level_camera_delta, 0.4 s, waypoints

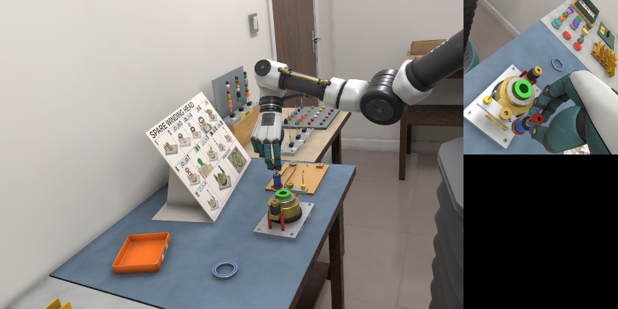R 63 434 985, 0 100 0, -30 0 -95, 6, tips 15 36 123, 24 57 125, 6 57 125, -10 42 56, -22 42 51. Base. Camera 567, -5 37 93, 99 13 0

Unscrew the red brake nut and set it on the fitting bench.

R500489500500500500494t502513495i498493498m500494497r499500501l500500500 B500500500
